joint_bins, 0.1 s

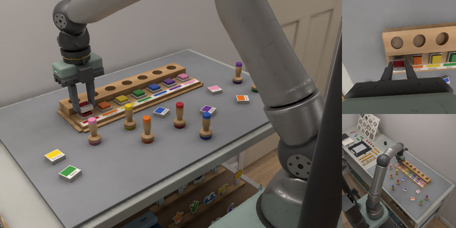R joints -16 28 9 89 -5 63 27, 545 212 918, 0 0 -100, 0 -100 0, 32. Torso joints 401. Camera -229 556 1371, 67 -54 -51, -64 -77 -1

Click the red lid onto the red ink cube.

128 129 128 129 128 127 128 51 128
